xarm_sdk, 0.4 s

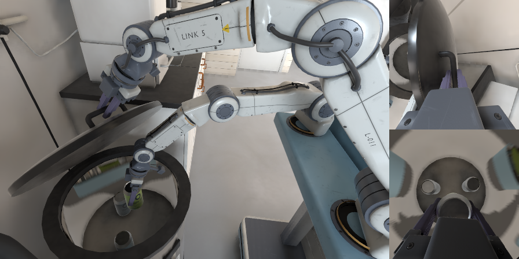R 900 -18 702, 28 8 -96, 26 -97 0, 66. L 909 6 1108, 59 -17 -79, 69 -41 60, 14. Camera 644 434 1404, 4 -79 -61, -99 -10 5
right.set_servo_cartesian([899.8, -17.6, 701.9, 180.0, -17.0, 15.1])
right.set_gripper_position(696)
left.set_servo_cartesian([908.6, 6.3, 1108.3, 143.0, -7.1, 64.6])
left.set_gripper_position(146)

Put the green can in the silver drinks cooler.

right.set_servo_cartesian([899.9, -17.6, 687.0, 180.0, -17.0, 15.1])
right.set_gripper_position(586)
left.set_servo_cartesian([909.6, 6.2, 1109.0, 142.6, -6.9, 65.2])
left.set_gripper_position(0)
